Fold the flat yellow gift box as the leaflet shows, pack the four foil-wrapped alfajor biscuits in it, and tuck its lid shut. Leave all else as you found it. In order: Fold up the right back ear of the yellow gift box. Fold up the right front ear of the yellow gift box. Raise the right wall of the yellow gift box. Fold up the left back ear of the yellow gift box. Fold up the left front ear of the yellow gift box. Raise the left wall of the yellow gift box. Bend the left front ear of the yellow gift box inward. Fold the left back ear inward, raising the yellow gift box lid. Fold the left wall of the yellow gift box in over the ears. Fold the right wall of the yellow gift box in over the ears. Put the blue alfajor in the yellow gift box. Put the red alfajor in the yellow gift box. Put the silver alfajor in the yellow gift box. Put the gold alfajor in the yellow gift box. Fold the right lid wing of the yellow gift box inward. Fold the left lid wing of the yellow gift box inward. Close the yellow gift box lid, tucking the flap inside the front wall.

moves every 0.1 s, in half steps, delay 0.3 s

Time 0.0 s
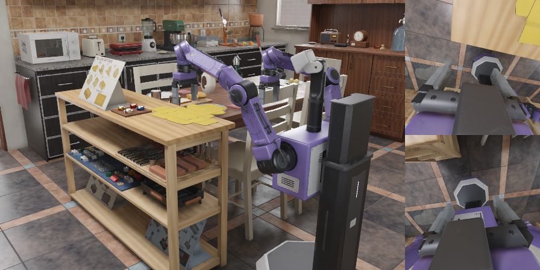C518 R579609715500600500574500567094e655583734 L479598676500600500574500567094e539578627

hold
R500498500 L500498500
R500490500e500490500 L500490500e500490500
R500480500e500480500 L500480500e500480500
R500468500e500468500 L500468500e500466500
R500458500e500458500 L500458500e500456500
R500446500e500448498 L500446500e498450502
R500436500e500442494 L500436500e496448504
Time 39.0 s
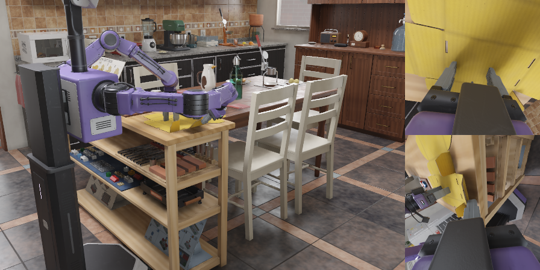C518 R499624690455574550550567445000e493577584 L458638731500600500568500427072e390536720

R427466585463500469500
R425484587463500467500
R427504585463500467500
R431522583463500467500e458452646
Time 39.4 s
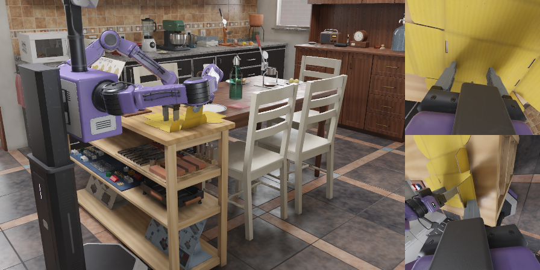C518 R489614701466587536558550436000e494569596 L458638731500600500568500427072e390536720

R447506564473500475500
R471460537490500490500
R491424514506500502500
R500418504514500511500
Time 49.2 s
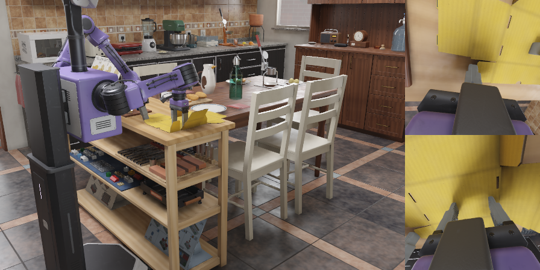C518 R470639718500600500567500426072e482563638 L425637742531595500563480425000e358519730

L531480469482504497500
L537488463492502508500
L544498458497502516500e559492484
L542504460499502522500
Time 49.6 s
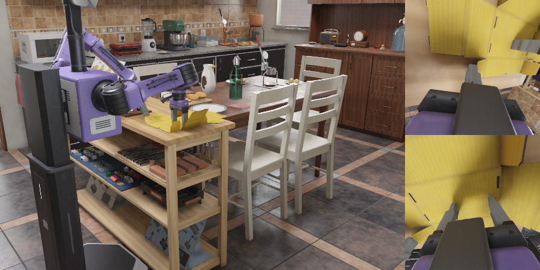C518 R470639719500600500568500426072e482563638 L427632740541590483558460429000e342528744

R502514500 L533506463499502526500
L529510467501502530500
L531516467505504534500
L531522469515502535500
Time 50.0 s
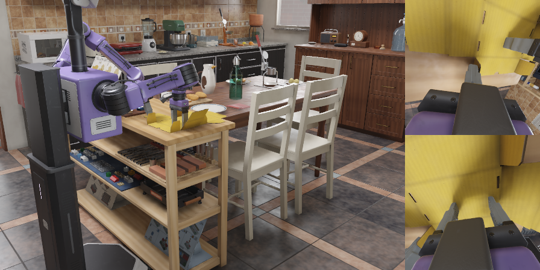C518 R470639719500600500568500426072e482563638 L434632733531593481561465429000e352527742

L529528471523502531500
L527530473527500527500
L523530477525500521500
L517522485517500515500
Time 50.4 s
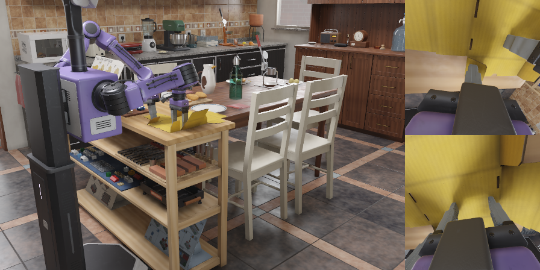C518 R470639719500600500568500426072e482563638 L438635727512598486565481427000e368526734

L510506494
L516466509500500502500
L521428525
L518410561
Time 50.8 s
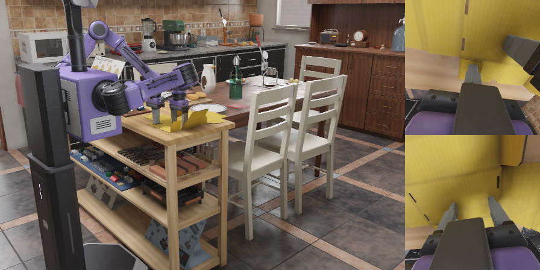C518 R470639719500600500568500426072e482563638 L440637725502600498567497425000e378526724

L504422592502500502500
L485462618504500504500e466508543
L471498629506500504500e472518549
L455528628e472526557
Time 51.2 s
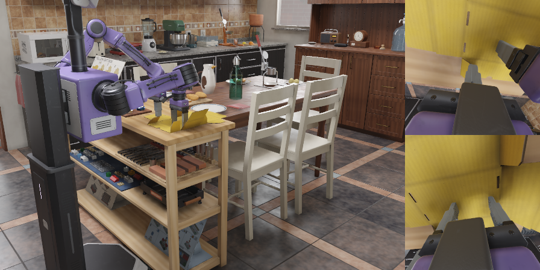C518 R470639719500600500568500426072e482563638 L443625732502600497567497425000e373523726

L445542626e470528557
L439550622e468530557
L437552618e468534557
L444548602e472532549
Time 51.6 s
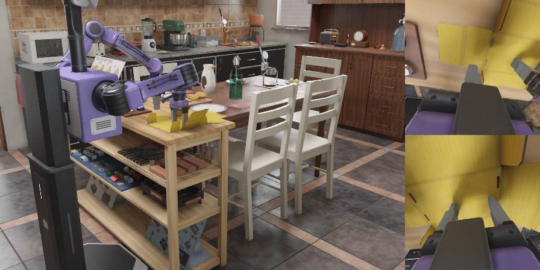C518 R470639719500600500568500426072e482563638 L437626750500600499567499425000e369526732

L455538582e476528539
L472524553
hold
hold
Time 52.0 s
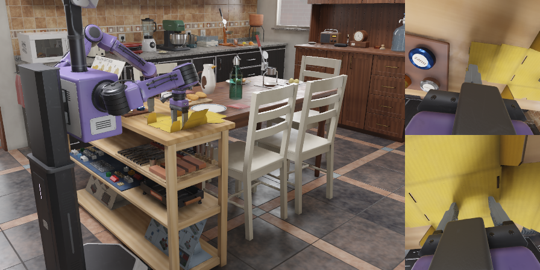C518 R470639719500600500568500426072e482563638 L427634768500600499567499425000e364531741

hold
hold
L504512498
L504520494500498502500
L504526492
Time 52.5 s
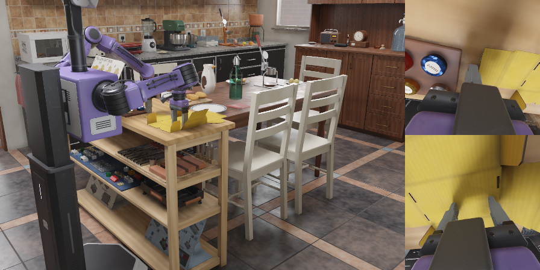C518 R470639719500600500568500426072e482563638 L424636772500600500567500425000e362533744

L504522492
L506516492
L510508490502498498500
L510502492508500490500
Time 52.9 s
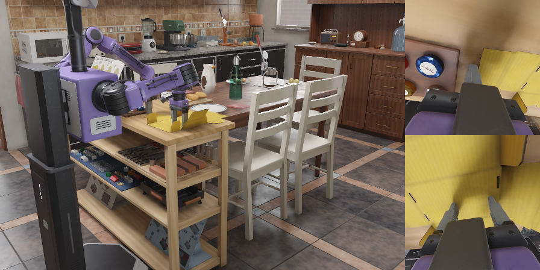C518 R470639719500600500568500426072e482563638 L425638771500600500567500426000e363534744

L508498494513500482500
L506496496511500474500
L506496496501500470500
L506494496487502469500
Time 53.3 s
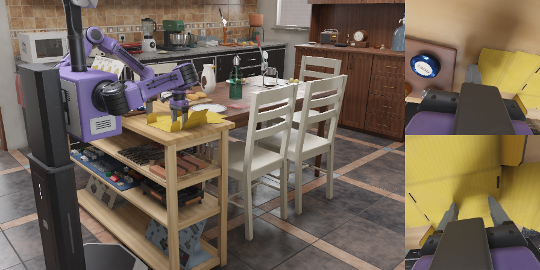C518 R470639719500600500568500426072e482563638 L425639770503600504568501426000e364532742

L508492496473502469500
L508488494463504471500
L508488494459504472500
L506488496461504478500
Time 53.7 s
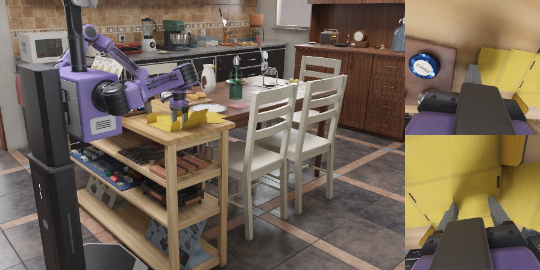C518 R470639718500600500568500426072e482563638 L426638770519598501566488426000e354532746

L506488496467504483500
L508490496470504487500
L508490494472504487500
L508488494468504487500
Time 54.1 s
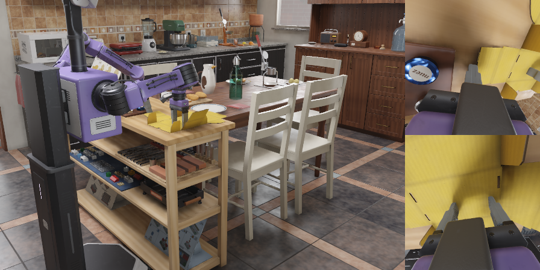C518 R470639718500600500568500426072e482563638 L426636770531593483562466429000e344539753

L508484492462504487500
L510480490461504482500
L512476488463504479500
L519468485471502481500
